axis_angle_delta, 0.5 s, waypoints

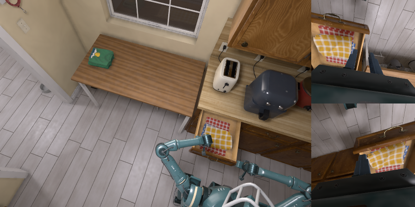R 351 -106 938, 21 1 -98, 1 100 1, 0. L 397 225 994, 14 0 -99, 0 100 0, 33. Base. Camera 19 476 2278, 40 13 -91, 34 -94 2

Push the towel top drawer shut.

right position: 0.1 0.0 -0.1; rotation: -0.35 0.94 0.05 0.3
left position: 0.2 0.0 -0.1; rotation: 0.02 1.00 0.04 0.2
base: 0.3 0.0 0.0
